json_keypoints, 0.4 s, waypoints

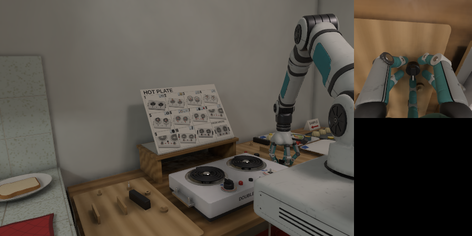R 528 -362 28, -1 0 -100, 76 65 -1, 45, tips 0 -31 146, 29 -10 147, 18 25 146, -19 25 146, -29 -9 146. Base. Camera -159 554 446, 87 -47 -18, -48 -87 -5
{"arm": {"points": [528.4, -361.5, 148.5, 502.9, -383.2, 28.7, 552.4, -340.3, 28.3], "thumb": [0.0, -31.0, 146.4], "index": [29.0, -9.6, 146.5], "middle": [17.7, 24.7, 146.4], "ring": [-18.5, 24.6, 146.5], "little": [-29.2, -9.5, 146.4]}, "base": [0.0, 0.0, 0.000]}

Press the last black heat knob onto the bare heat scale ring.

{"arm": {"points": [527.1, -362.1, 145.8, 504.7, -381.4, 25.8, 549.6, -342.5, 25.9], "thumb": [0.0, -27.0, 146.4], "index": [24.0, -7.6, 146.5], "middle": [15.7, 20.7, 146.4], "ring": [-15.5, 21.6, 146.5], "little": [-25.2, -8.5, 146.4]}, "base": [0.1, 0.1, 0.000]}
